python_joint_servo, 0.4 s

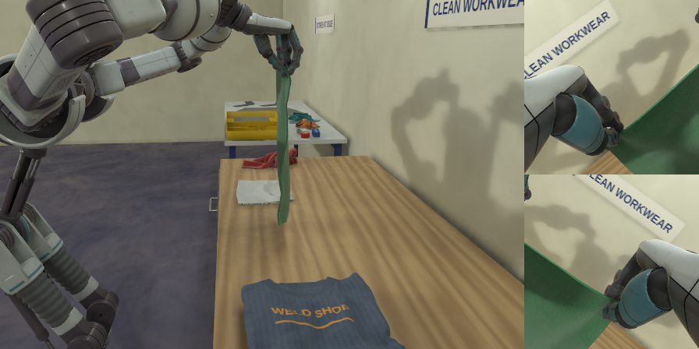R joints 151 56 -102 120 67 -61 62, 712 -145 1340, 36 9 -93, 91 20 37, 0, tips 21 49 154, 31 64 155, 6 62 153. L joints 127 50 -74 117 63 -73 55, 724 97 1340, 35 -11 -93, -89 27 -37, 0, tips 20 -49 153, 32 -61 155, 6 -63 155. Torso joints 465. Base. Camera 542 -1377 1417, 8 95 -29, 100 -9 0
right.servo_j([2.633, 0.972, -1.772, 2.099, 1.175, -1.069, 1.088])
right.gripper.move(0.000)
right.move_thumb(0.021, 0.049, 0.154)
right.move_index(0.031, 0.064, 0.155)
right.move_middle(0.006, 0.062, 0.153)
left.servo_j([2.219, 0.871, -1.285, 2.048, 1.101, -1.272, 0.951])
left.gripper.move(0.000)
left.move_thumb(0.020, -0.049, 0.153)
left.move_index(0.032, -0.061, 0.155)
left.move_middle(0.006, -0.063, 0.155)
torso.move(0.465)
base.move(0.000, 0.000, 0.000)

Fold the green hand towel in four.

right.move_thumb(0.025, 0.077, 0.142)
right.move_index(0.028, 0.043, 0.146)
right.move_middle(0.006, 0.056, 0.150)
left.servo_j([2.219, 0.871, -1.285, 2.048, 1.101, -1.272, 0.950])
left.move_thumb(0.025, -0.075, 0.143)
left.move_index(0.029, -0.044, 0.146)
left.move_middle(0.007, -0.053, 0.150)
